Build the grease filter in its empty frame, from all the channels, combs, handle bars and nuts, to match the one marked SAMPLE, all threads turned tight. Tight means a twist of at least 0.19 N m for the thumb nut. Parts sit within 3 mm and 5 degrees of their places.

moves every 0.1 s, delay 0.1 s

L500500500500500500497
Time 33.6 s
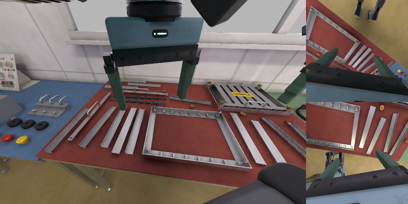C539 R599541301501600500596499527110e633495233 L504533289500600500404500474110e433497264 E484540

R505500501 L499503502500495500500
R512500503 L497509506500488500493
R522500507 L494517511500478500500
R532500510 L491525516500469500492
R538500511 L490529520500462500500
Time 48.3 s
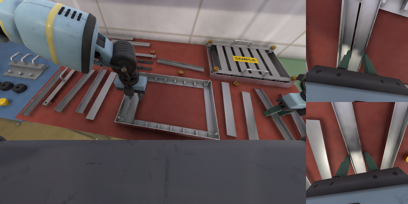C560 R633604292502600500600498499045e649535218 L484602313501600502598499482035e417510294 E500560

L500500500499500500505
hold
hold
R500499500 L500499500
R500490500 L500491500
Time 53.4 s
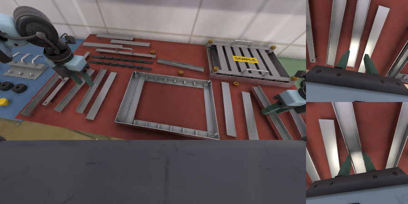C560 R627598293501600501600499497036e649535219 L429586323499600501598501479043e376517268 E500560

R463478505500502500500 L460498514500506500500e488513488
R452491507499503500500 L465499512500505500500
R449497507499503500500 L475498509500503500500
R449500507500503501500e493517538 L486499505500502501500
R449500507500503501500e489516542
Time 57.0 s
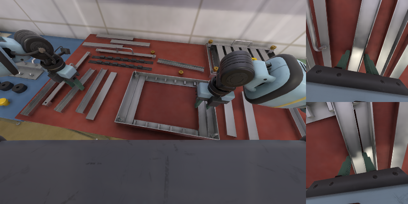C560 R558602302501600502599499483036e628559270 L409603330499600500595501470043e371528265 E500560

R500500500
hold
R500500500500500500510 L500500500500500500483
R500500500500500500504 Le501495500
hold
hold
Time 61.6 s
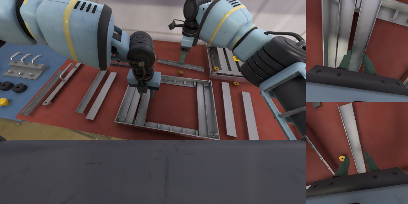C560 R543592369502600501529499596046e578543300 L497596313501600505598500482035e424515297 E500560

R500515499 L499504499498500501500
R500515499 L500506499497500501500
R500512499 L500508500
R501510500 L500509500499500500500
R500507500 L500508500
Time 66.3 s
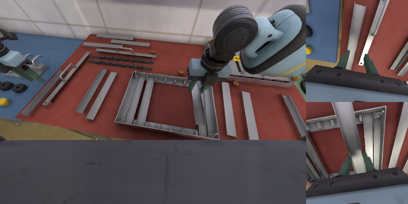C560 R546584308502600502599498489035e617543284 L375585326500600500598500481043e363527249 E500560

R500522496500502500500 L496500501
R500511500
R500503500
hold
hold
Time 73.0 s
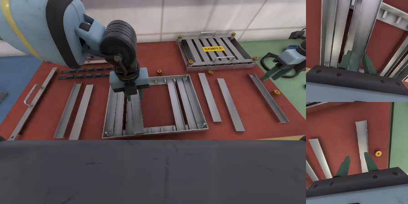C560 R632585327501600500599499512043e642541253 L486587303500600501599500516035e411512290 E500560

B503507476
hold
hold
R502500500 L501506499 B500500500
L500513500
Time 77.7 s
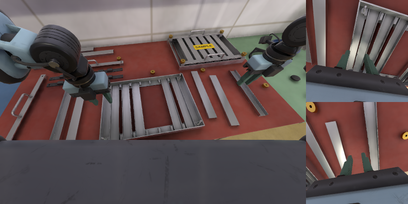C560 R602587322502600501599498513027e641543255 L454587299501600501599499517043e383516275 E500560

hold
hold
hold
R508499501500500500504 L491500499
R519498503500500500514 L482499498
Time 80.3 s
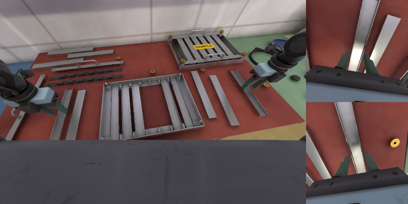C560 R619599325502600500599498511045e642546251 L405600294498600499599502516043e358536234 E500560

R500510500 L500509499
L500503499
hold
R500500500500500500481 L500500500500500500483
hold
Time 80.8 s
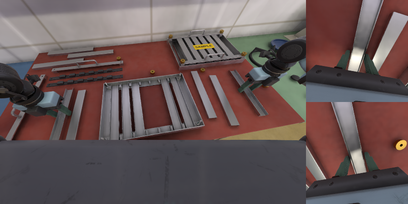C560 R619603325502600500599498511045e642547251 L405604294498600500599502516043e358537234 E500560

hold
hold
R500498500 L500498500
R500491500500499500500e501494499 L500491500
R500482500501498500500 L501480501
R500471500500497500500 L506468501
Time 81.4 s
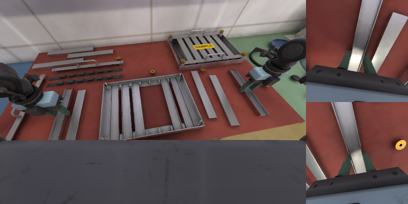C560 R619602325502600500599498512036e642546251 L405602294498600500599502516035e358537234 E500560

R499464500500497500500 L515462502
R499468501500497500500 L530471504
R500479500 L544485506e512478538
R501490501 L551495507
L552498508500500499500
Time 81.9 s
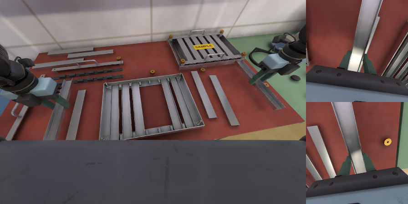C560 R619587325502600501599498517036e642543252 L417588295498600500599502516035e361530244 E500560

R500499500 L552500507
L552501507
L552500507e534485545
L552500507e538486543
L552500508e541488540
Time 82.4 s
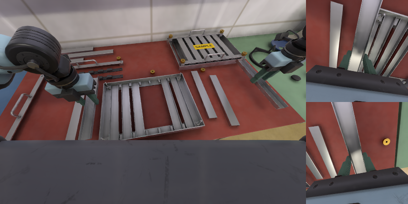C560 R619586325502600501599498517036e642542252 L448587299498600500599502516035e380519274 E500560

L553500507e543491537
L552500507e544494533
L552500508e545494529
L552500508
L552500507501500499500
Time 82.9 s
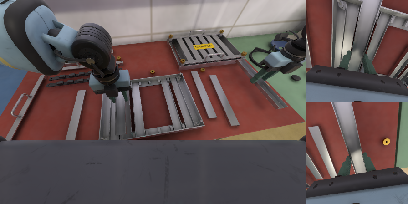C560 R619586325502600501599498517036e642543252 L474588303499600500599501516035e400516289 E500560

L549504506
L543508506
L528513504
L512516502
L502510501
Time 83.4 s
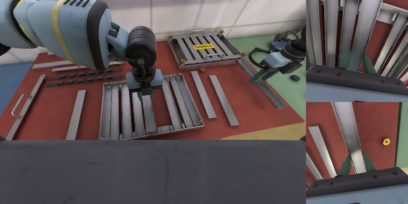C560 R619587325502600501599498517036e642543252 L498592305499600500599501516035e423519298 E500560

L499503500
hold
hold
hold
L500500500501499500500
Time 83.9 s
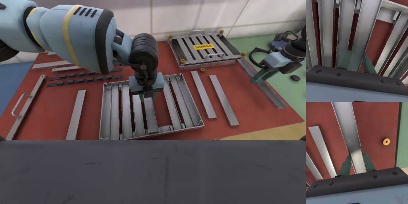C560 R619586325502600501599498517036e642543252 L498594306500600500599500516035e423521298 E500560

L500501500502499500500
L500503500503500500500
L500504500503500500500
L501503497502500501500e505496500
L501502495
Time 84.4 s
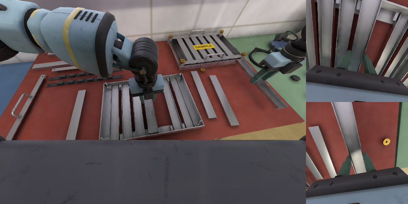C560 R619586325502600501599498517036e642543252 L498596305499600505599500517035e424520298 E500560

L501502496500500500500
L500503498499500499500
L499504499498500499500
L500506500497500500500
L500508500498500500500
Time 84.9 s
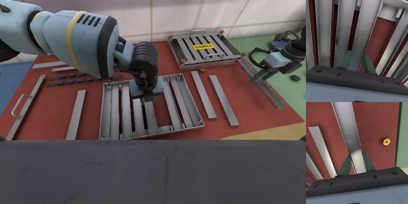C560 R619586325502600501599498517036e642543252 L499598304500600503599500517035e424521299 E500560

L500509500499500500500
L499508501
L500506501
L500504500
L500504500500500500510
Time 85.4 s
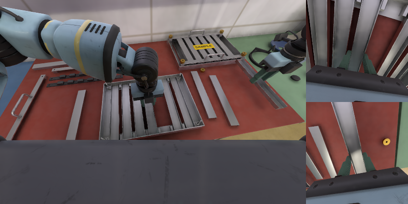C560 R619586325502600501599498517036e642543252 L499602305500600501599500517035e425524299 E500560

L500502500500500500505
R498499499 L500500500
R490500498 L500492500
R479500497 L498481500
R465500495 L492469504
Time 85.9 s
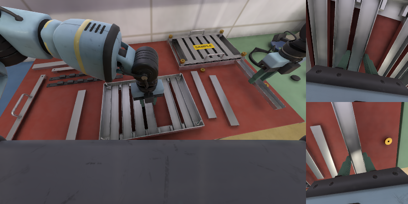C560 R616587324502600501599498516036e642543252 L499600305500600501599500517040e425524299 E500560

R454499493 L483465510500500500507
R449499491500499501500e493501514 L470475517
R447500491e490500519 L459490523499500500506e464495488
R446500491e487502522 L454498526
R446500491e483503526 L454500526500499500505
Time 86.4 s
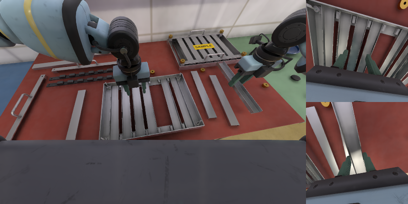C560 R588587320502600501598498517036e637544261 L481588315500600500599500517054e409518293 E500560

R447500491e481503527 L454500526
R447500491 L454500526500500500506
R447500491 L453500526
R446501492499500500500 L453500526500500501506
R446500492 L454500526
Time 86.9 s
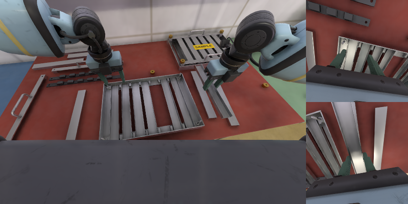C560 R562587316502600502599498517036e628546274 L459588328500600500598500518070e395520287 E500560

R447500491e466501529 L454500526500499501505
R447500491e464500527 L454500527
R447500491500499501500e460501526 L454499527501500500506
R447500492e457501524 L454500526
R447500492e454500522 L454500526500500501505
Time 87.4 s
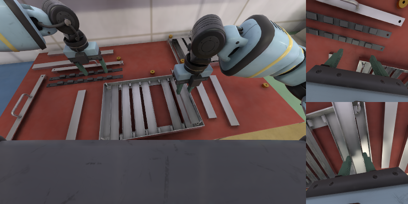C560 R533587311502600501598498518035e608547290 L434588342500600500598500518082e387524282 E500560

R449503492 L456499525
R455509492 L459500523
R471513495 L468499519501499500500
R488516498 L479499513
R498511499 L491500506
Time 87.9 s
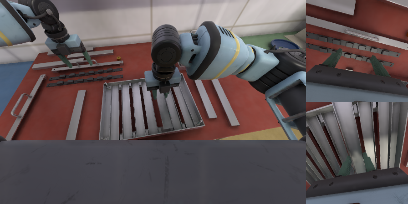C560 R511592308502600502598498518035e587549298 L413588354500600500598500519087e386526281 E500560

L498500501500500501503
hold
hold
hold
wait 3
R500499500501501500500 L500503500
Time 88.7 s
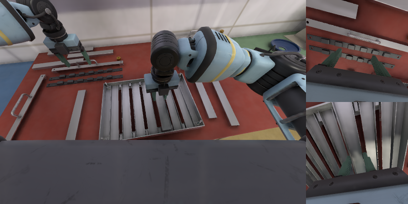C560 R511594308501600502598499518035e586551298 L411588355499600500598501519090e386527282 E500560

R501500500502501500500 L500506500
R501502500503500500500 L501508500
R500504499503500500500 L501508500501500499500
R500504497 L501509500
R501502495 L500509499e500501501
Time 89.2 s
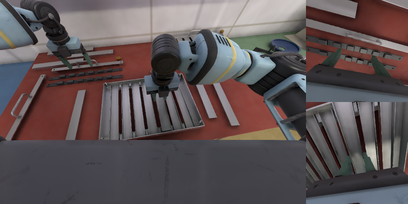C560 R511595308501600506599498517035e587551298 L412591355500600501598500519090e386528282 E500560

R501502496 L500511499e500501500
R501503498499500500500 L501512500
R500505499497500499500 L501514499
R500506499497500499500 L501512500
R500508499498500500500 L500511499
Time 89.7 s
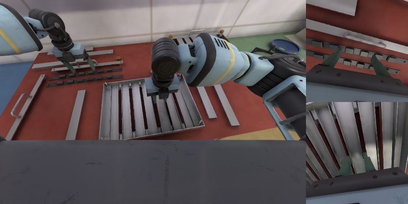C560 R511597307502600503599498517035e587552298 L412598354500600501598500519090e386530282 E500560

R500509500499500500500 L500509500
R500508500499500500500 L500507500
R499506500 L500505500
R500505500 L500505500
R500504500 L500505500
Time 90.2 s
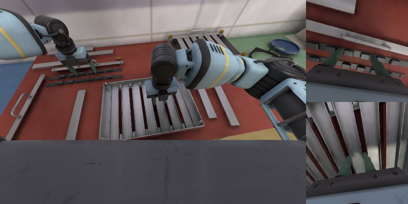C560 R511601307502600502599498517035e587555297 L412602354500600501598500519090e386532282 E500560

hold
hold
R500500500500500500510 L500500500500500500481
R500500500500500500505
hold
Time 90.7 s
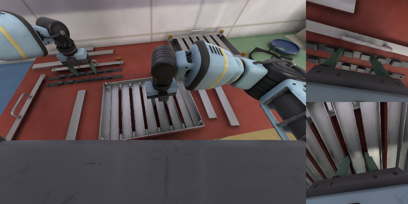C560 R511602307502600502599498517045e587555297 L412603354500600501598500519080e386533282 E500560

hold
R500499500 L500499500
R500491500 L500491500
R501481500 L501480499
R508470501e506481501 L505466495
R518466502500501500500 L512460489
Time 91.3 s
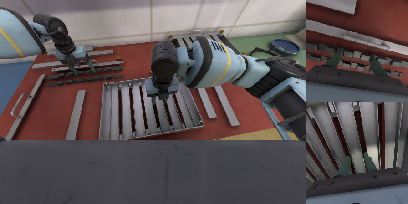C560 R511598307502600502599498517040e587553297 L412599354500600501598500519079e386531282 E500560

R533475503500502500500 L524470479
R546489504499502500500 L535487470
R551495506499502500500 L540495466499501499500
R551497506500503500503 L541498465e498492496
R551497505500503500500e543495475 L540500464
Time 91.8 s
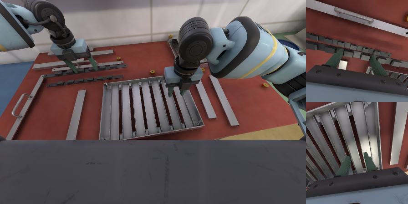C560 R530587309501600501599498514040e603548292 L426587342500600501598500518079e382525278 E500560

R552497505500502500500 L541500465
R552497505500502500500 L541499465
R552498505500503499500 L541500465
R551497506500503499500 L541500465
R551497506500502500500 L541500465
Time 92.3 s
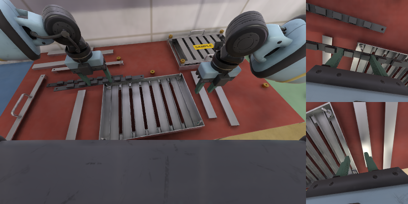C560 R558585311501600501600499509043e625546276 L447587323500600501598500518079e384521279 E500560

R549497505500502500500 L540500465500501500500e519491513
R546498504500502500500 L540500465e522489514
R535498504500502500500 L540499465
R524499503 L540499465
R512499502500501499500 L540499465
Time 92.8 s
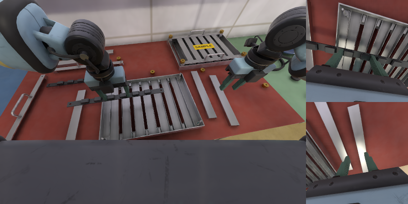C560 R582584314501600501600499505043e637544261 L469587304500600501598500518079e395517286 E500560

L540500465499501499500
L540500465e541491515
L540500466
L539500467
L535501469
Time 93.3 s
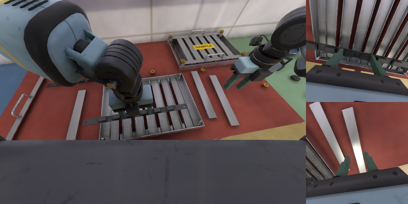C560 R586584314501600501600499504043e638544259 L491587285500600501599500517079e417513295 E500560

L526502477
L517503485500501500500
L508502493
L503501498
hold
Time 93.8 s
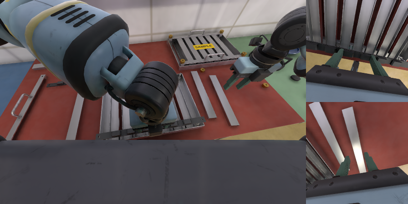C560 R585584314501600501600499504043e638544259 L503589274500600501599500516079e433512298 E500560

hold
hold
L500502500
L500505499499499500500
L500506499
L500505500
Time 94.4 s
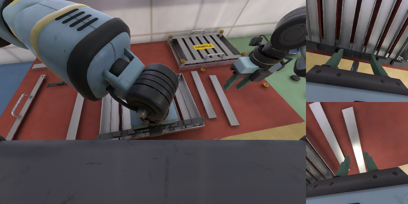C560 R585584314501600501600499504043e638544260 L504590274500600500599500517079e433513298 E500560

L500506500
L500508500
L500510500
L500509500
L500505500
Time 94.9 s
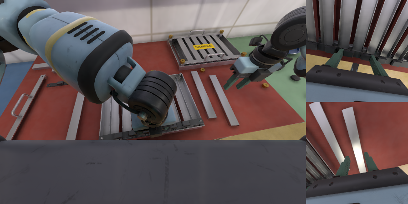C560 R585584314501600501600499504043e638544259 L504594274500600500599500517079e434516299 E500560

hold
L500500500
hold
R500501500
R500507500 L500501500
R500515500 L500503500
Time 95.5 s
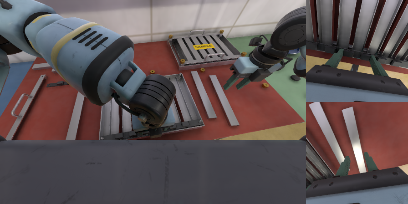C560 R585584314501600501600499504043e638544259 L504596274500600500599500517079e434516299 E500560

R501525500 L500504500
R501532500e502506496 L500503500e503498500
R501532500 L500503500
R500527500 L500502500
R500521500 L500502500
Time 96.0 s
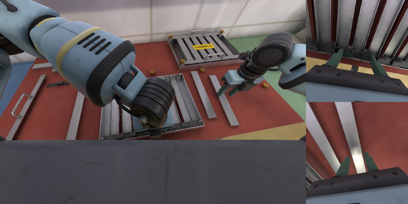C560 R586599314501600501600499505043e638547258 L504598274500600500599500517079e435517299 E500560

R500514500 L500502500
hold
R500502500
R500500500
R500500500500499500484 L500500500500500500510
L500500500500500500509
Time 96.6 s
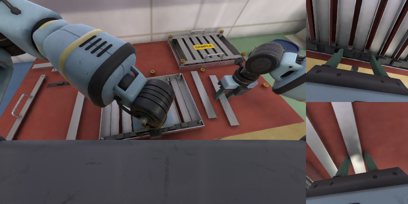C560 R586604314501600501600499505043e638550258 L504599274500600500599500517079e435517299 E500560

hold
hold
R500495500 L500495500
R500487500500498500500 L500486500
R500476500500495500500 L495478504
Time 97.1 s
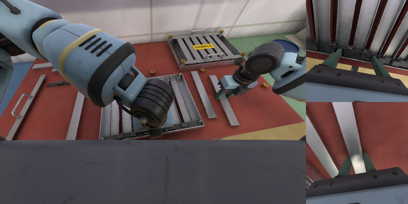C560 R586604314501600501600499506036e638550258 L504598274500600500599500517088e435517299 E500560

R499466500500493500500 L486473511
R499465501500493500500 L474478519
R499473500500494500500 L464489526
R500484500 L459498530
R500493500500499500500 L458500532
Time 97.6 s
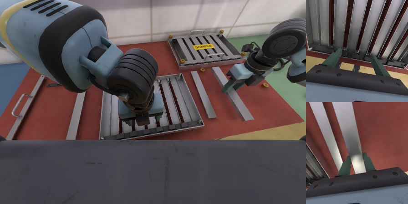C560 R586589314501600501599499516036e638545259 L494587281500600500599500517088e420513296 E500560

L458500532e456503482
L458500532e460505481
L458500531e464508481
L457500531e467507480
L458500532501501501500
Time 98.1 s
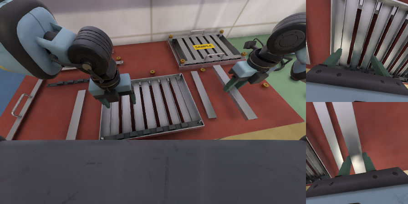C560 R586587314501600501598499517036e638545259 L468587300500600499599500517088e392517284 E500560

L458500532
L458500532
L457500532
L458500532
L458500532
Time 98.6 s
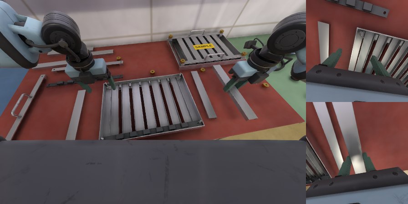C560 R586587314501600501598499517036e638545259 L448587316500600500599500516088e382521276 E500560

L458500532e491502491
L458500532
L458499532
L460500530
L466501525
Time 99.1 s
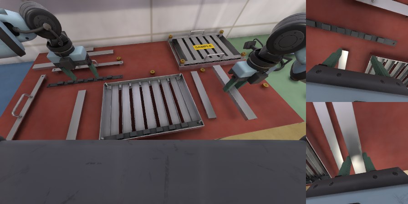C560 R586587314501600501599499517036e638545259 L425587334500600500599500516088e378524273 E500560

L477503518
L487504510
L495502504
L499500501
hold
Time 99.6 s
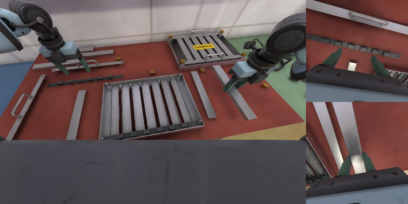C560 R586587314501600501598499517036e638545259 L414588342500600500599500516088e378526274 E500560

hold
hold
L501509500
L501518500
L500527500501500500500
L500531500e500509502
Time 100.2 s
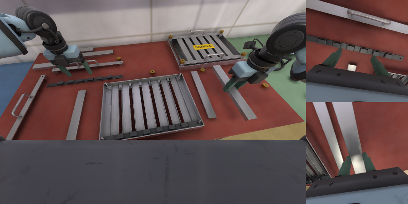C560 R586587314501600501598499517036e638545259 L414593342499600500599500516088e378527274 E500560

L500527499
L501516500
L500507500
L500503500
hold
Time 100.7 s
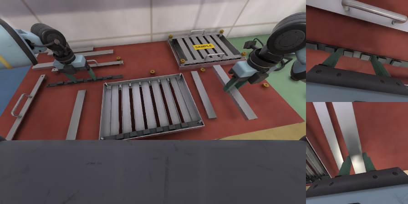C560 R586587314501600501598499517036e638545259 L414603342499600501599500516088e379531275 E500560

L500500500500500500483
hold
hold
hold
L500498500
L500490500
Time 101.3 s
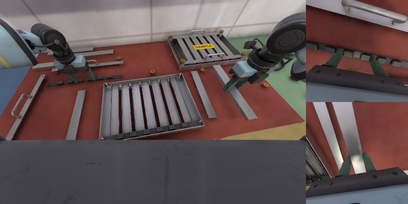C560 R586587314501600501598499517036e638545259 L414603342500600501599500516079e379531275 E500560

L501479500
L509466500
L519460499
L535471497
L547487496e518487515
